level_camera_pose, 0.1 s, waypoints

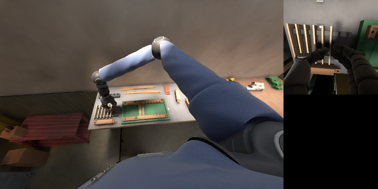R -294 767 464, -5 100 0, 100 5 8, 13, tips 0 -18 176, 15 17 178, -15 17 178. Base. Head -15 50. Camera 837, 0 77 63, 100 0 0
R427692366495600500600505508013t500500500i500500500m500500500 B500500500 E500500

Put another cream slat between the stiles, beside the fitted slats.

R427695366494600500599505508012t500501500 B500500499 E502501
